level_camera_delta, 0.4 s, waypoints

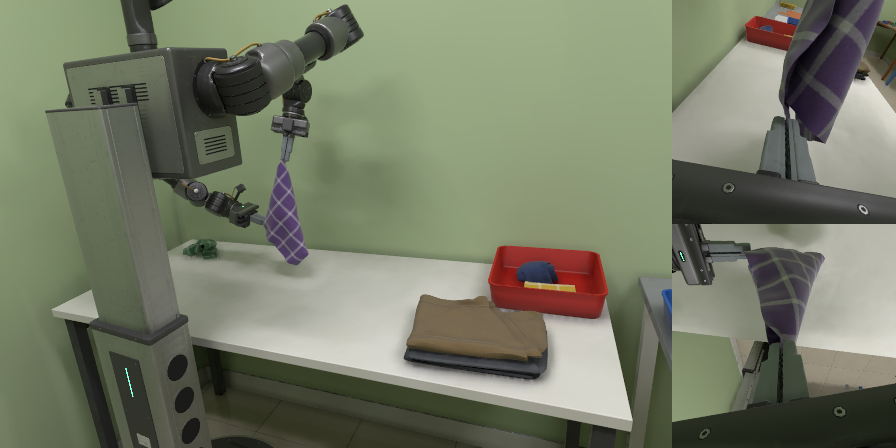R -177 224 1456, -25 93 -25, 96 22 -17, 2. L -270 453 1520, 88 29 -39, -41 1 -91, 2. Base. Camera 636, -2 30 95, 100 8 0

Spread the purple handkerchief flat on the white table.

R506502485518476503498 L465473506509501517498 B500500500
